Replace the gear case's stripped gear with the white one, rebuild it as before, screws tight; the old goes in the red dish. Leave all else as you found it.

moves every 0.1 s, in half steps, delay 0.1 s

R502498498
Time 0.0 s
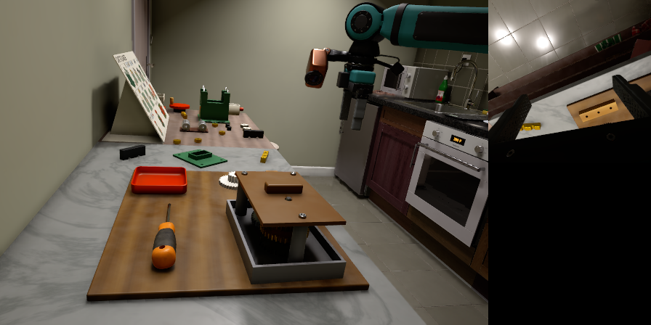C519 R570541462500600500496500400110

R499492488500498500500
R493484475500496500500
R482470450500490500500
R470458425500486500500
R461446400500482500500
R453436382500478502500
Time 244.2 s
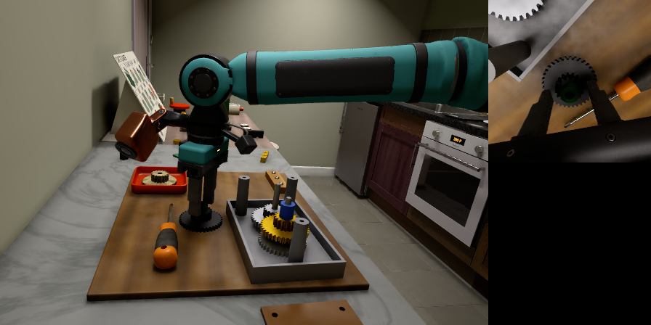C519 R487576395500600500466500406047

R502516500
hold
hold
hold
R502498498500500500460
R502498498500500500460
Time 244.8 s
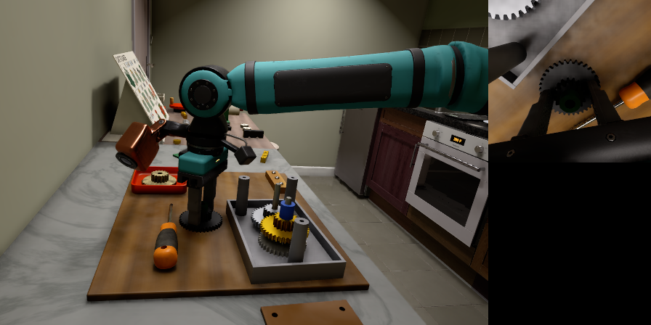C519 R487579395500600500466500406047

R502498500500500500460
R502498500500500500490
R502498500500500500490
R502498500500500500490
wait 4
R502480500
R502460500
R502428500
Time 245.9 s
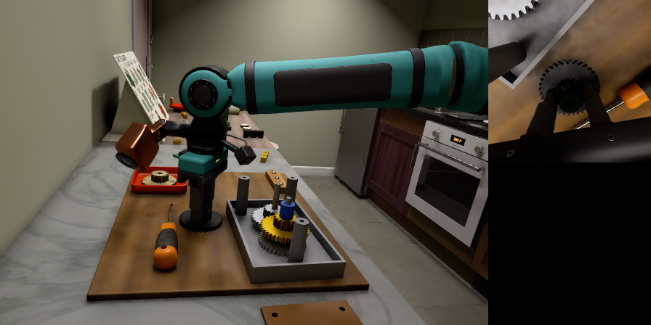C519 R487579395500600500466500406034

R504404498
R512384497
R526378495
R555394492
R587418486
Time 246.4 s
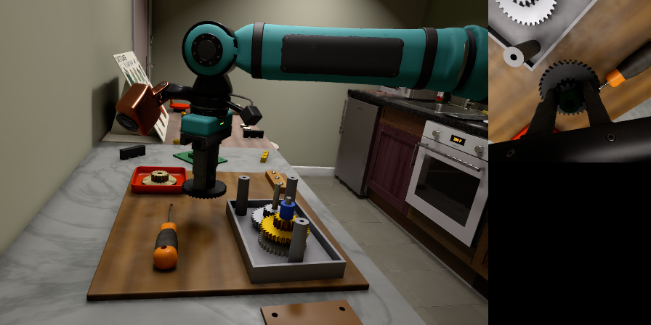C519 R488560395500600500466500406034

R615450481
R627476480
R623494482
R609504484
R579514489
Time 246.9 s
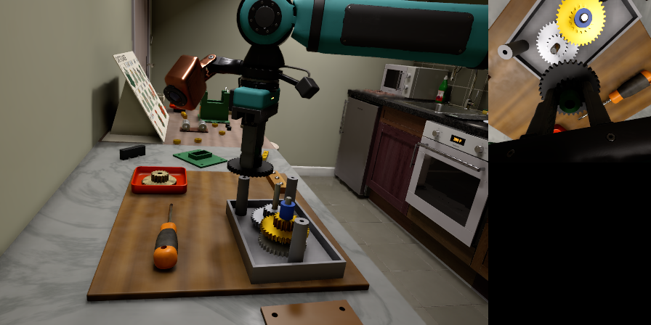C519 R510549392499600500466500406034

R547524493
R522522496
hold
hold
hold
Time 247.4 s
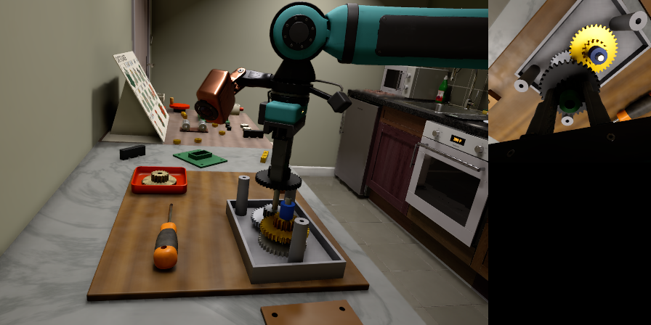C519 R520553390500600500466500406034

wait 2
R502502502
R502510502
R502520502
R502526500
R502532500
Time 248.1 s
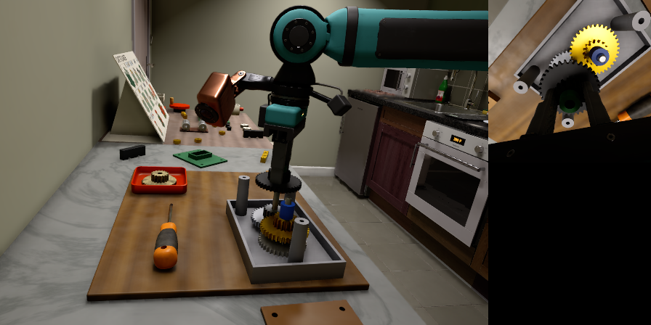C519 R520555391500600500466500406034

R502536500
R502538500
R502540500
R502532500
R502524500
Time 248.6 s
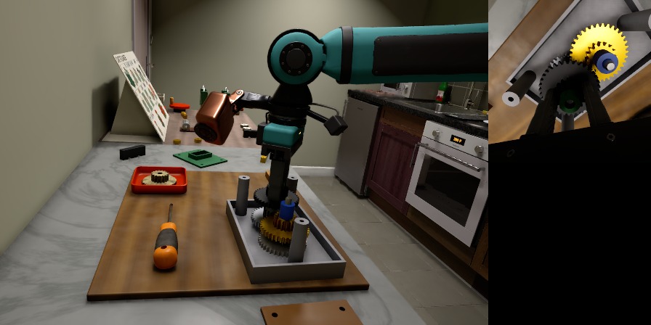C519 R520563391500600500466500406034

R502512500
R502504500500500500513
hold
hold
hold
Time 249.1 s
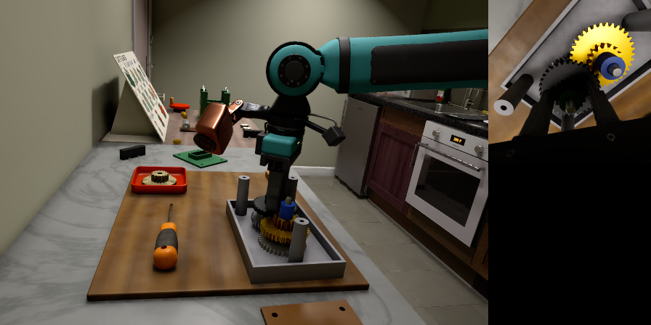C519 R520567391500600500466500406047

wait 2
R502482500
R502462498
R503430494
R504410483500496500485
R513422450500488500500
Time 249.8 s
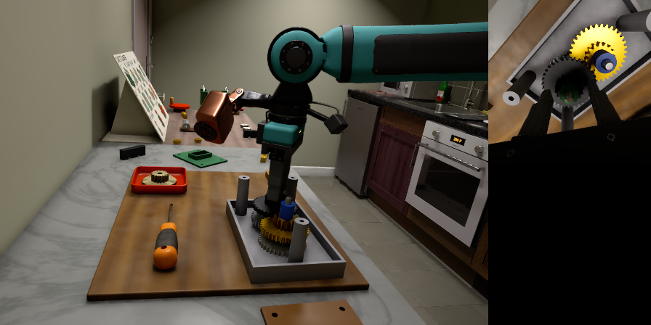C519 R520560390500600500466500406047

R520448411500478500500
R527476380500472500500
R528490368500470500500
R528498368500470500500
R528500368500470500500
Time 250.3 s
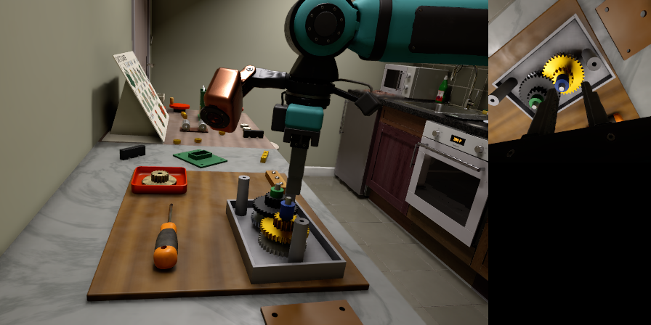C519 R524551370500600500483500402032

R528498368500468500500
R527498366498468500500
R527498366498468500500
R528502368498470500500
R526520374498470500500
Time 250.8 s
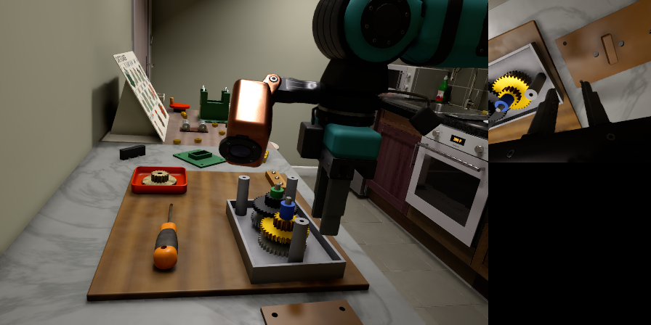C519 R530551342500600501506501400032

R524542387498474500500
R519572417498480500500
R511590453
R506588481
R504568496
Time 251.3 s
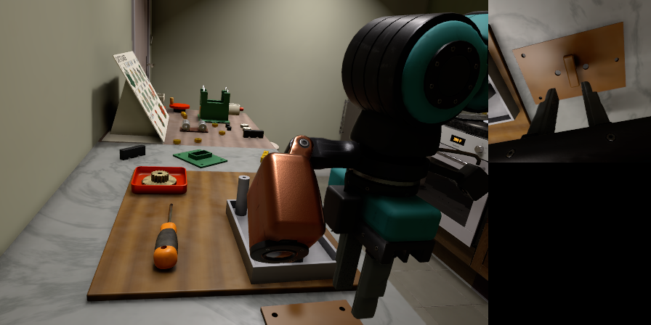C519 R534563323499600500521501402032

R502538500500500500500
R502516502
hold
hold
hold
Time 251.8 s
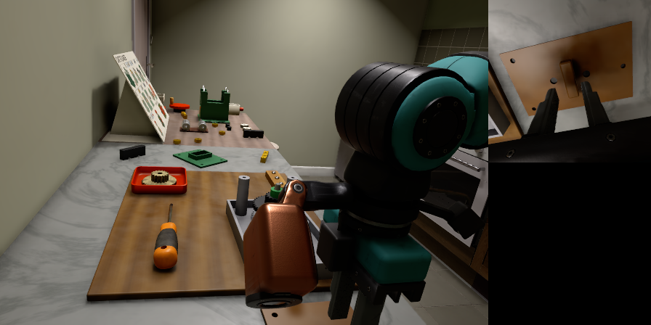C519 R534571323500600500521501402032

hold
hold
hold
R502496504
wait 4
R500512500
R500528500
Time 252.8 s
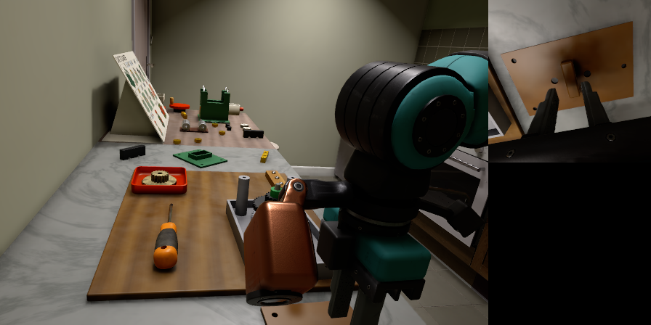C519 R534570323500600500521501402032

R502544500
R502550500
R502544500
R502532500
R502516502
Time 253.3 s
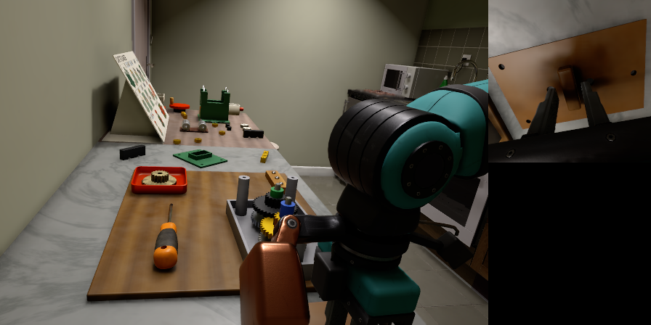C519 R534580323500600500521501402032

R502506502
hold
hold
R502498502500500500468
hold
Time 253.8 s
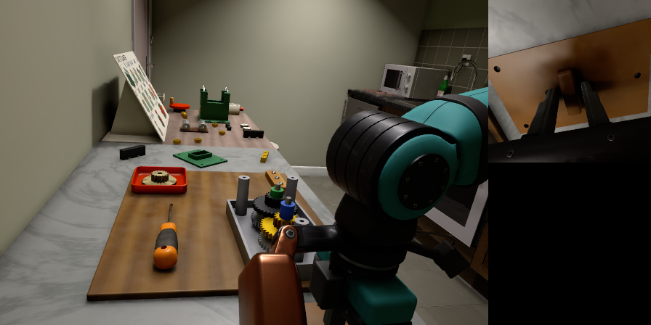C519 R534581323500600500521501402030

hold
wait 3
R502480502
R502460502
R502428500
R502402502
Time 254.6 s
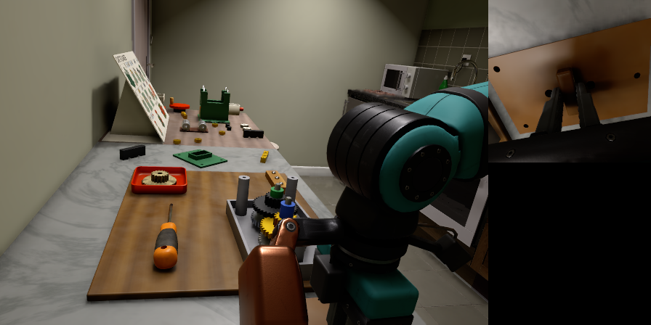C519 R534578323500600501521501402019

R500376504
R499368510
R496376535
R489394562
R484428594
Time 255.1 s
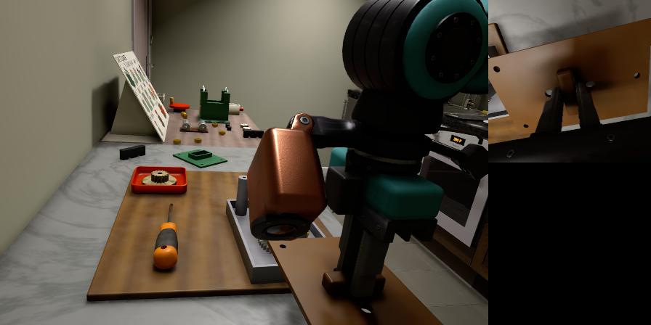C519 R533554326500600501521501402019

R479456617
R478482627
R476490631500500500500
R476496631
R477496633
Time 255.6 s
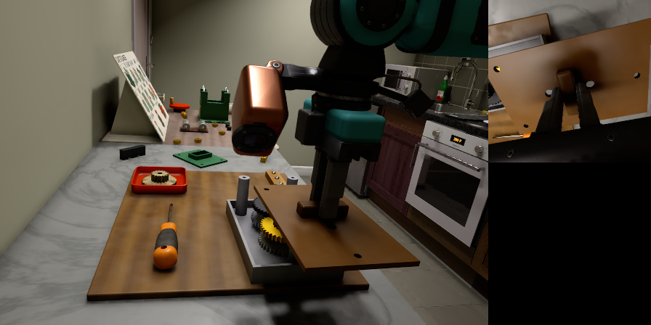C519 R528547350500600500521500402019

R477496633
R476496631
R479500617
R481506601
R489520568
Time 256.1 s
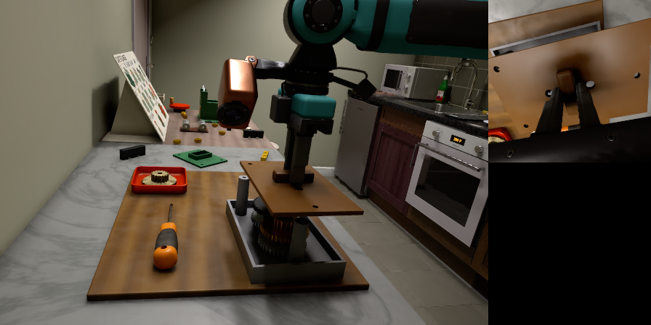C519 R523548377500600500521500402019

R494528539
R500524514
R500510504
hold
hold
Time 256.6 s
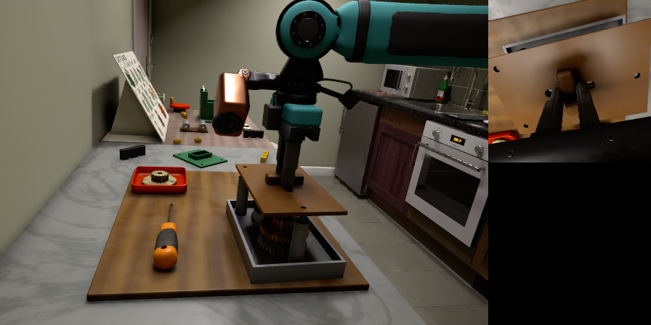C519 R521552384500600500521500402019

hold
hold
hold
R502496498
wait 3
R504500498
R504504498
R504508498
R504510500
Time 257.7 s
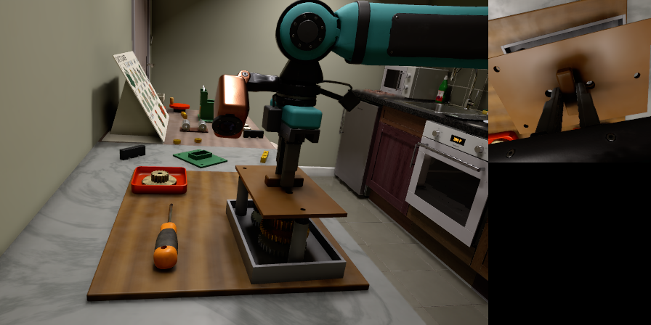C519 R521553383500600500521500402019

R502510500
R502508500
R502504500
hold
hold
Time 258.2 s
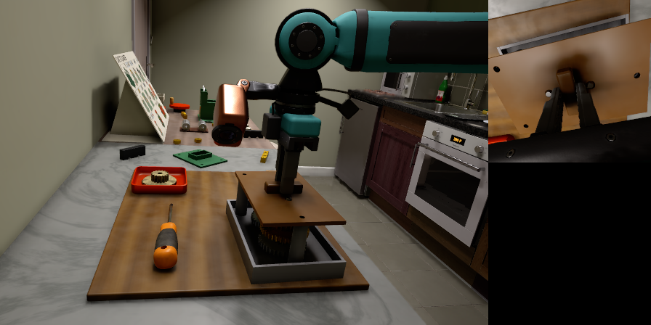C519 R522556383500600500521500402019

hold
R502500500500500500510
R502500500500500500508
hold
hold
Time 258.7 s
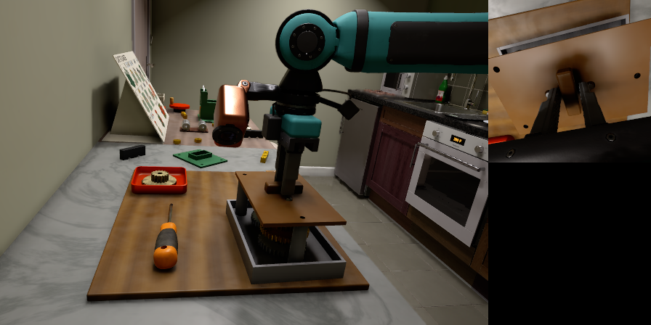C519 R522556383500600500521500402027

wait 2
R502482500
R502466502500500500494
R503454510500502500500
R505454526500506500500
R511468559500516500500
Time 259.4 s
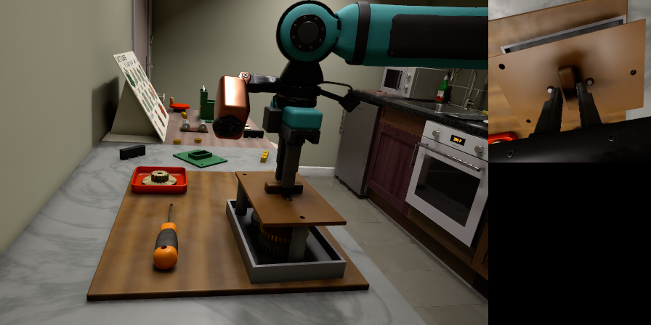C519 R522552384500600500521500402021

R514482593500526500500
R519494619500534500500
R519498633500536500500
R519498639500538500500
R522498642502538500500
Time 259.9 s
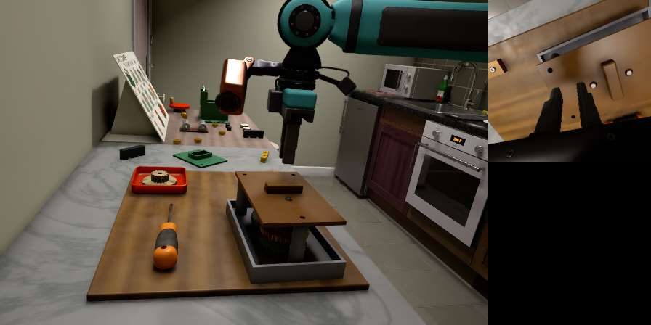C519 R524549402500600500503500400021

R522498642502540500500
R521502638502538500500
R518526627502536500500
R516556609502530500500
R512588573502520500500
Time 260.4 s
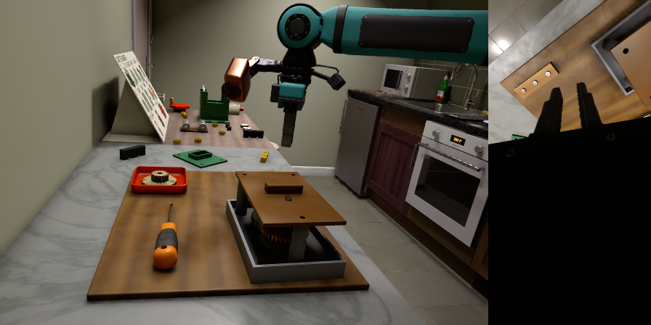C519 R528550432500600499475499403021

R508604537
R505596511
R502576502
R502542500
R502518498
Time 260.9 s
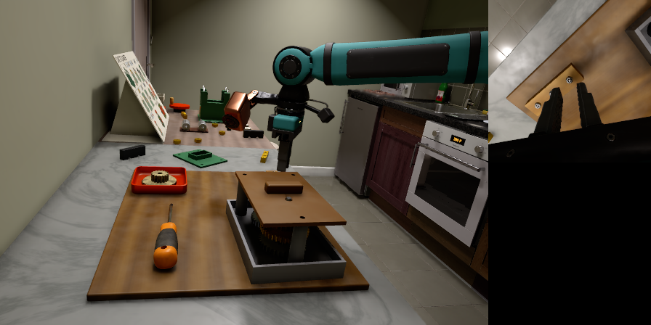C519 R529569441500600500467500406021

hold
hold
hold
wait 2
R502510498
R502524498
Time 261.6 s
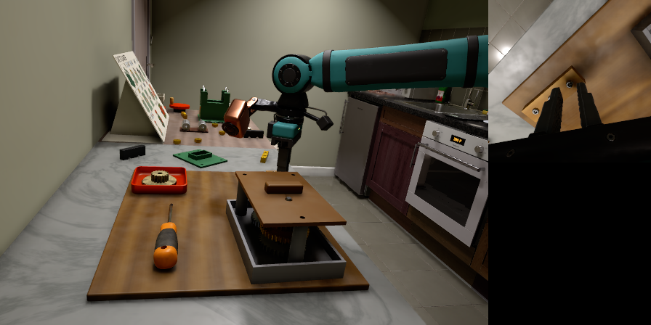C519 R529572441500600500467500406021

R502530498
R502526498
R502514498
hold
hold
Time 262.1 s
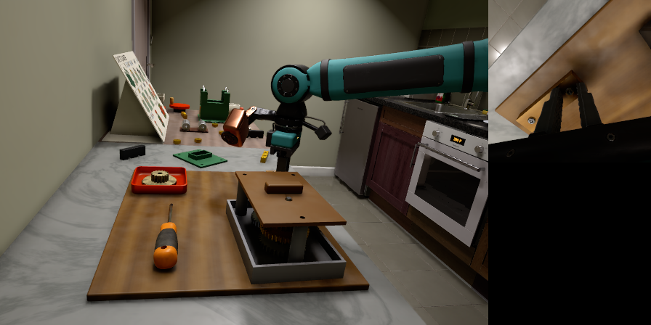C519 R529577441500600500467500406021

R502498498500502500479
hold
hold
hold
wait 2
R502484500
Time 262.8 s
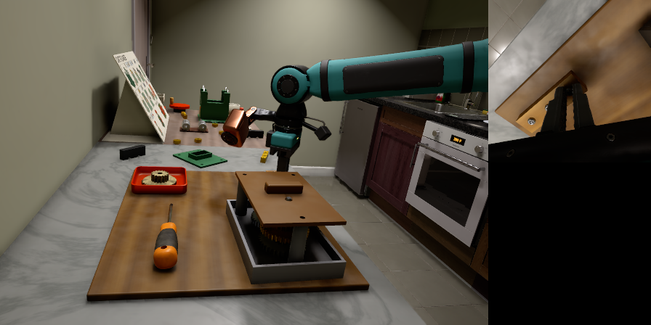C519 R529577441500600500466500406010

R502470500
R502446498
R504428498
R503402494
R502386486
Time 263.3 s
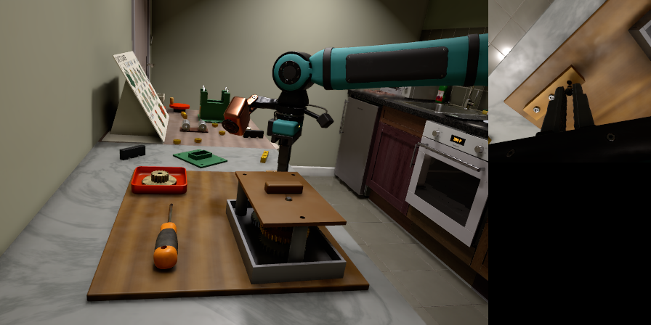C519 R529568441500600500466500406010

R501390458
R502408423
R500440391
R500468375
R500488371
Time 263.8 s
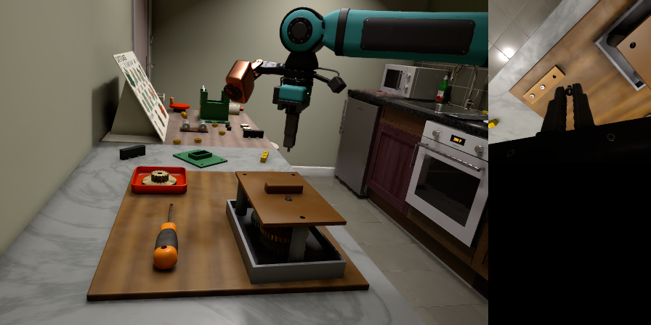C519 R529550429500600500466500406010

R500494377
R503498401
R502504429
R502504462
hold
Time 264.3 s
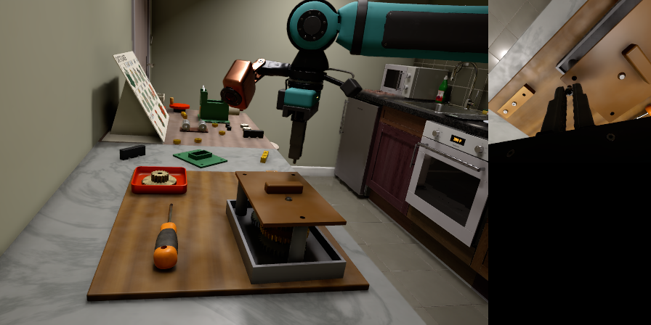C519 R529549407500600500466500406010

hold
hold
R502508498
R502518498
R502522498
R502520500
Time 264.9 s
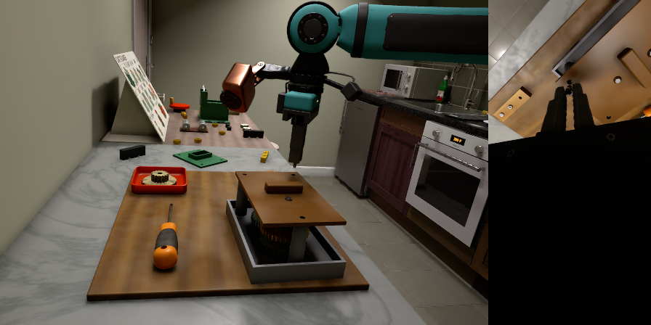C519 R529551406500600500466500406010

R502514500
R502512500
R502512498
R502512498
R502510500
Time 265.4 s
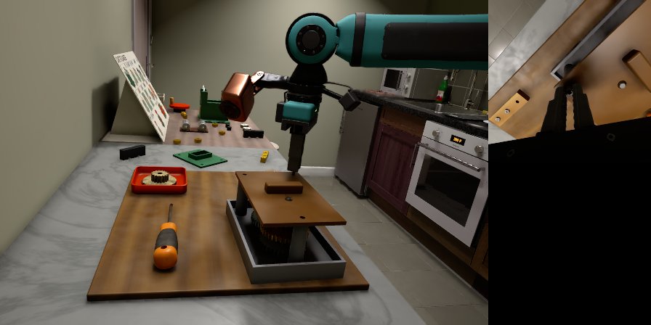C519 R529555406500600500466500406010

hold
hold
R502500498500500502511
hold
hold
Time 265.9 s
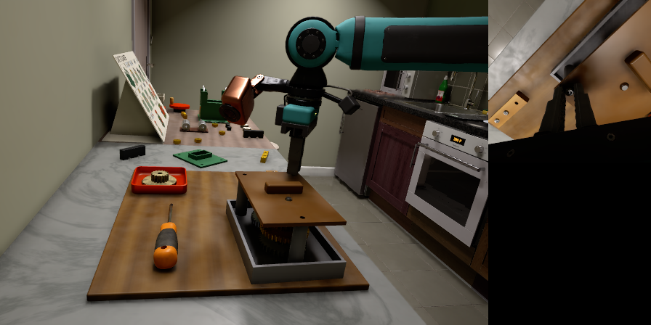C519 R529556406500600500466500406021

hold
R502498500
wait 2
R502484500
R502470502
R502460514
R500460534
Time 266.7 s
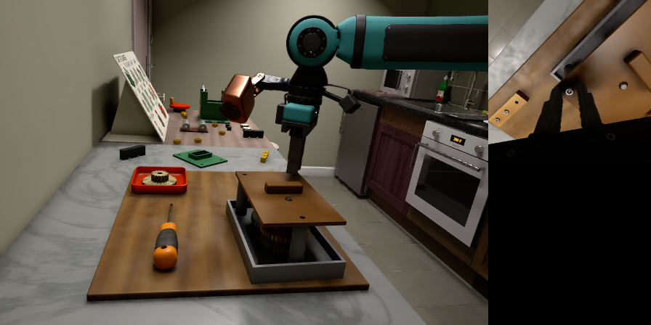C519 R529555406500600500466500406021

R499472564
R498484593
R501494617
R500498629
R501500633
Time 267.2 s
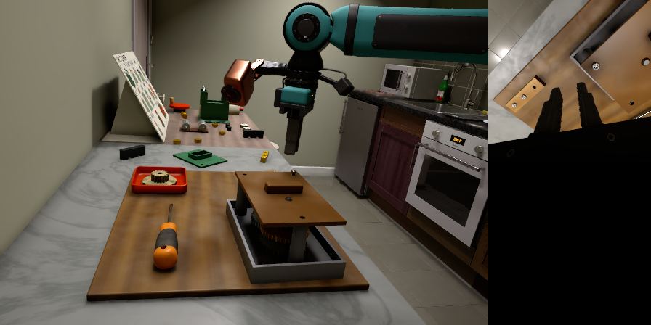C519 R528550420499600500466500406021

R498506631
R499528617
R499558599
R501586564
R502598532
